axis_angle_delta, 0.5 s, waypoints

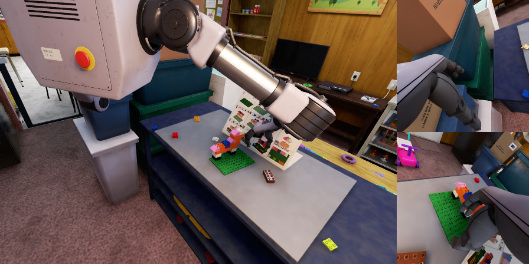R 329 -472 138, 0 0 -100, 12 99 0, 58, tips 15 10 124, 24 83 125, 5 83 125, -11 40 66, -27 38 59. L 470 275 352, 0 0 -100, -100 0 0, 96, tips 15 12 123, 26 -105 124, 5 -106 125, -16 -106 122, -40 -102 103. Base. Camera -426 -396 642, 82 22 -53, 29 -96 5

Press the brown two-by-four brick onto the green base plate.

right position: -5.0 -7.8 -7.4; rotation: -0.01 0.00 1.00 25.9; gripper: 5.8; thumb: 0.0 0.0 0.0; index: 0.0 0.0 0.0; middle: 0.0 0.1 0.0; ring: 0.0 0.0 0.0; little: 0.0 0.0 0.0
left position: 0.0 0.0 0.0
base: 0.0 0.0 0.0
